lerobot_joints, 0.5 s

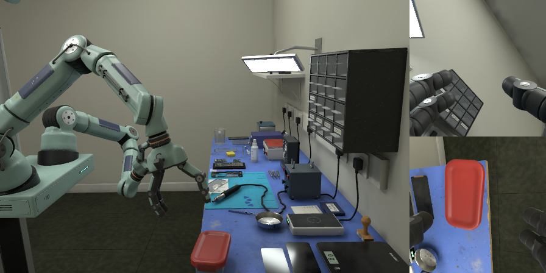R joints -36 55 -72 96 40 50 125, 688 -347 194, 30 -6 -95, -94 13 -30, 115, tips 0 -69 176, 15 67 178, -15 68 178. L joints 61 91 30 120 37 129 -147, 517 220 226, 64 -6 77, -66 -56 50, 62, tips 0 43 177, 15 -41 178, -15 -41 178. Torso joints 512. Camera 809 -1194 572, -6 97 -22, 100 5 -4
{"right_j1.pos": -36.2, "right_j2.pos": 55.3, "right_j3.pos": -72.2, "right_j4.pos": 95.9, "right_j5.pos": 39.7, "right_j6.pos": 50.4, "right_j7.pos": 124.8, "right_grip.pos": 75, "right_thumb_x.pos": 0.0, "right_thumb_y.pos": -69.5, "right_thumb_z.pos": 176.5, "right_index_x.pos": 15.2, "right_index_y.pos": 67.4, "right_index_z.pos": 178.1, "right_middle_x.pos": -15.2, "right_middle_y.pos": 68.0, "right_middle_z.pos": 178.1, "left_j1.pos": 61.0, "left_j2.pos": 91.3, "left_j3.pos": 29.9, "left_j4.pos": 120.2, "left_j5.pos": 36.7, "left_j6.pos": 129.0, "left_j7.pos": -146.8, "left_grip.pos": 41, "left_thumb_x.pos": 0.0, "left_thumb_y.pos": 43.2, "left_thumb_z.pos": 176.5, "left_index_x.pos": 15.2, "left_index_y.pos": -41.4, "left_index_z.pos": 177.7, "left_middle_x.pos": -15.2, "left_middle_y.pos": -41.4, "left_middle_z.pos": 177.7, "t1.pos": 512.0}

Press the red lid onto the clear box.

{"right_j1.pos": -39.2, "right_j2.pos": 53.1, "right_j3.pos": -73.3, "right_j4.pos": 100.8, "right_j5.pos": 43.1, "right_j6.pos": 46.1, "right_j7.pos": 122.9, "right_grip.pos": 76, "right_thumb_x.pos": 0.0, "right_thumb_y.pos": -70.1, "right_thumb_z.pos": 176.4, "right_index_x.pos": 15.2, "right_index_y.pos": 67.4, "right_index_z.pos": 178.0, "right_middle_x.pos": -15.2, "right_middle_y.pos": 68.6, "right_middle_z.pos": 178.0, "left_j1.pos": 61.0, "left_j2.pos": 91.3, "left_j3.pos": 29.8, "left_j4.pos": 120.3, "left_j5.pos": 36.7, "left_j6.pos": 129.0, "left_j7.pos": -146.8, "left_grip.pos": 41, "left_thumb_x.pos": 0.0, "left_thumb_y.pos": 42.8, "left_thumb_z.pos": 176.5, "left_index_x.pos": 15.2, "left_index_y.pos": -42.1, "left_index_z.pos": 177.6, "left_middle_x.pos": -15.2, "left_middle_y.pos": -42.4, "left_middle_z.pos": 177.7, "t1.pos": 512.5}
